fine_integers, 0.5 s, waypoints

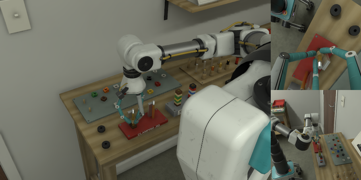R 453 -133 47, -6 1 -100, 99 -15 -6, 15, tips 0 -5 198, 16 9 199, -16 9 199. Camera -102 308 748, 61 -49 -62, -63 -78 -1
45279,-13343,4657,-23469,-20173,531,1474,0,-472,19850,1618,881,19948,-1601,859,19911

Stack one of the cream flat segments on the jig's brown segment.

45263,-13310,2702,-23473,-20188,495,0,0,-416,19852,1368,783,19827,-1345,771,19840
